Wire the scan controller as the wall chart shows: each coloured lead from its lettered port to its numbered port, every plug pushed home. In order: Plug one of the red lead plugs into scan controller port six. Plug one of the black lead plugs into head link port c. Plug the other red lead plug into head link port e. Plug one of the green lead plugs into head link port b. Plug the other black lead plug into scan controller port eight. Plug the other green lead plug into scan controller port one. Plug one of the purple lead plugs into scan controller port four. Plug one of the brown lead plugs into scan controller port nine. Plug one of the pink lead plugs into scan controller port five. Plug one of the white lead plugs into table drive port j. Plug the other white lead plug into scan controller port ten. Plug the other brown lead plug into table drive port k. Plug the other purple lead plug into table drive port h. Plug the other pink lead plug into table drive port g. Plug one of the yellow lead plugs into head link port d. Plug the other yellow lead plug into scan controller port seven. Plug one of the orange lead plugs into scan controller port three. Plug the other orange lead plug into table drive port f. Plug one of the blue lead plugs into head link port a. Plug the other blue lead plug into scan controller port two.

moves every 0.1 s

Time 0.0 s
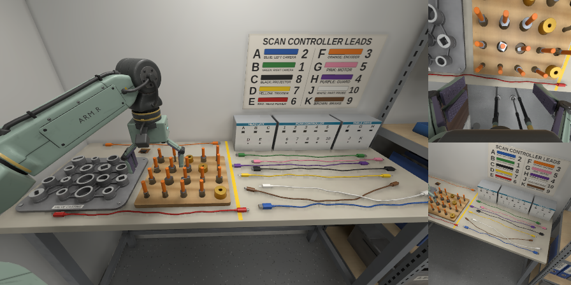C530 R462575346500600500599500512120e423548272

hold
R500497500
R500491500e500491500
R500482500e500482500
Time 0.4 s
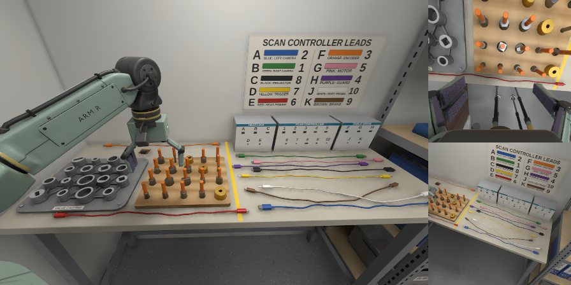C530 R462574346500600500599500512120e423548272

R500476500e500477500
R500474500e501477501
R500477500e501478500
R500480500e500480500
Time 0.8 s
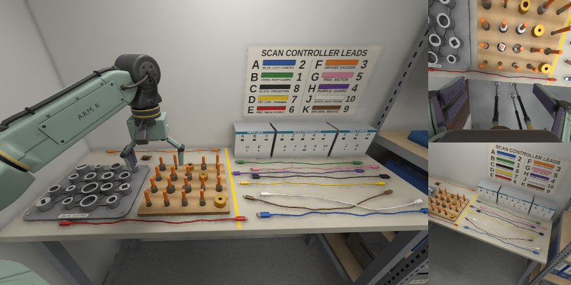C530 R462573346500600500599500512120e423547272

R500486500e498483499
Re498489499
hold
hold
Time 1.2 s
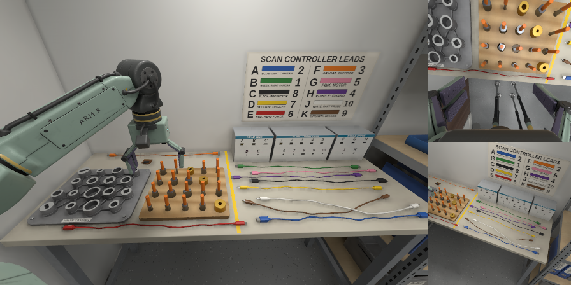C530 R462576346500600500599500512120e423548272

hold
hold
hold
B501495498
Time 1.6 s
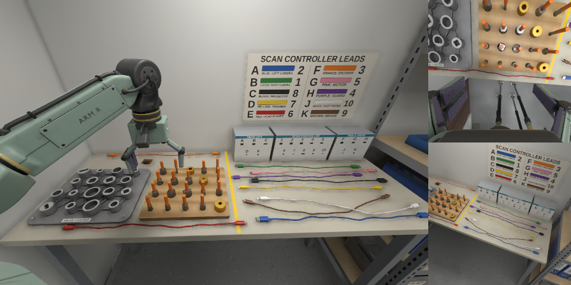C530 R462575346500600500599500512120e423548272

B503487496
B504479493
B506472491
B507466489
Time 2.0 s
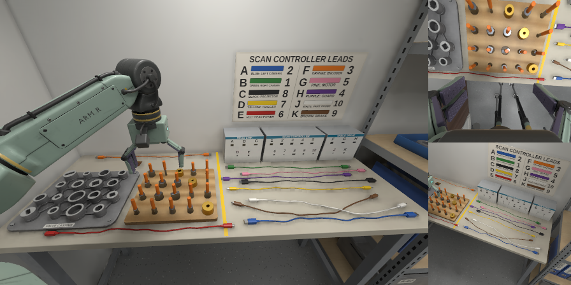C530 R462575346500600500599500512120e421548271

B508463489
B507462488
B507463488
B507465489
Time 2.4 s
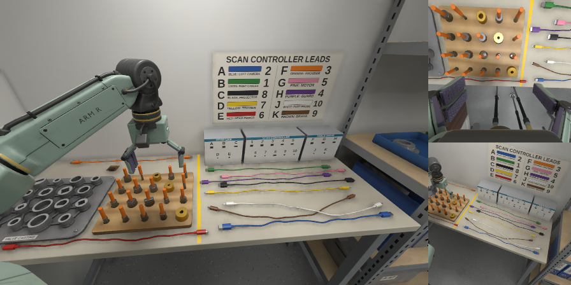C530 R462575346500600500599500512120e420548271

B506472491
B504478493
B503486495
B501493498
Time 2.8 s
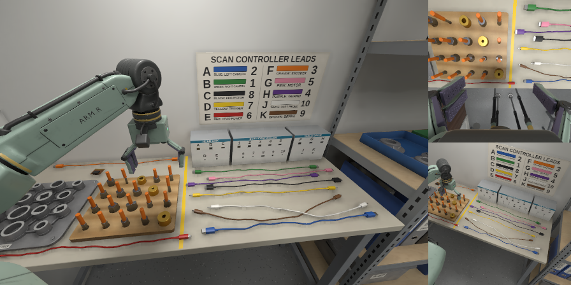C530 R462575346500600500599500512120e422548272

hold
hold
hold
hold
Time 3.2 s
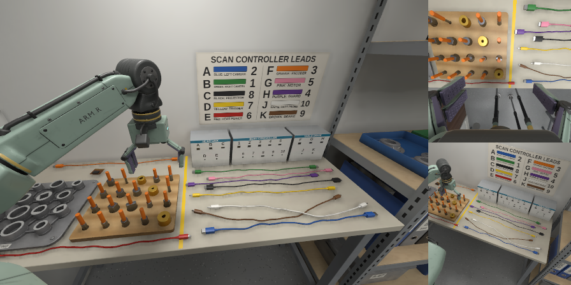C530 R462575346500600500599500512120e423548272

R501501498500504500460
R502503496500509500460
R504505492500517500460e496505495
R506507489501525500460e497499489
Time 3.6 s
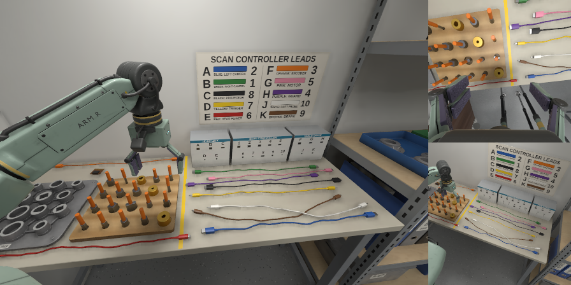C530 R463577343500600500600500493107e422550271

R507508486501530500460e496503491
R508509485500532500460e495504490
R509510485500533499460e495504489
R508509485500533499460e494507489
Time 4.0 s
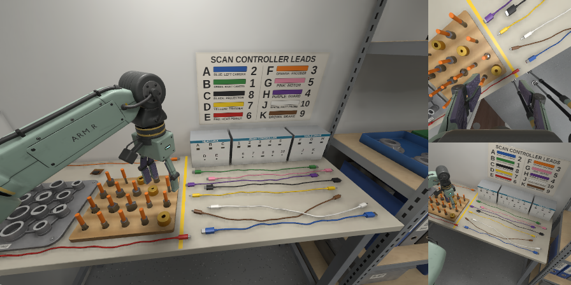C530 R467581337501600501586500448070e420551266

R507509485501534499460e496504489
R508510486500534500460e495506491
R508511486500533500500e496505492
R508512486500533499500e496506491
